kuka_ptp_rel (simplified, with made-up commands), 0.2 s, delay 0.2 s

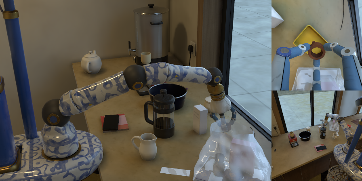R joints 15 61 28 47 -24 59 60, 763 -44 94, 31 4 -95, 54 -83 14, 37, tips 0 -26 146, 23 13 146, -24 14 146. Torso joints 581. Base. Camera 75 -1307 877, 21 89 -40, 97 -24 -4

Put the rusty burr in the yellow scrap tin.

PTP_REL {A1 -0.73, A2 1.36, A3 -0.25, A4 -2.55, A5 -0.04, A6 1.52, A7 -0.41}
GRIP(22.9)
